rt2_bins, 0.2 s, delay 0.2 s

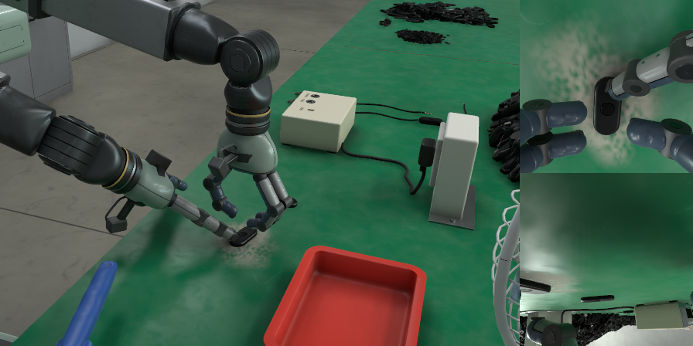R 565 112 20, 42 65 -63, -83 56 2, 126, tips 0 -76 146, 12 74 147, -12 74 147. L 645 92 30, -1 0 -100, -97 24 1, 26, tips 0 23 129, 12 -21 130, -12 -21 130. Camera 891 -609 475, -27 85 -44, 95 32 4

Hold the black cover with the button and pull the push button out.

0 128 128 128 128 128 128 17 128 128 128 128 128 128 128 128 128 128 129 127 128 128 128 226 128 126 128 128 129 128 128 129 128
